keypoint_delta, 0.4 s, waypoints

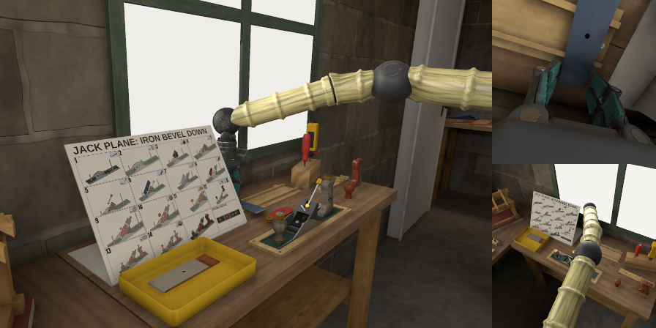R -52 388 1096, 1 100 -1, -65 0 -76, 58. Base. Camera 426, 1 26 97, 100 -3 0

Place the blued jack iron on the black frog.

R501511500499499501499499501 B500500500
